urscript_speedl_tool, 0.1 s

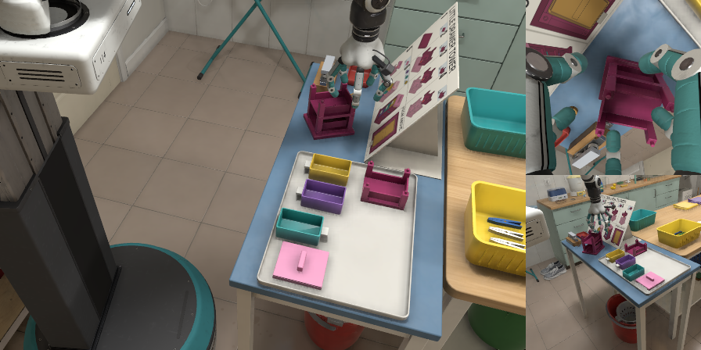R 253 680 972, 5 100 2, -88 3 48, 89, tips 0 -53 147, 50 -16 146, 31 42 146, -31 42 146, -50 -16 146. Base. Camera 830, 2 71 70, 100 -3 0

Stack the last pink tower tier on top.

speedl(in_tool([0.166, -0.209, -0.029, 0.18, -0.22, 0.42]), a=5)
rq_move(111)
set_thumb([0.000, 0.000, 0.000])
set_index([0.000, 0.000, 0.000])
set_middle([0.000, 0.000, 0.000])
set_ring([0.000, 0.000, 0.000])
set_little([0.000, 0.000, 0.000])
set_base([0.000, 0.000, 0.00])
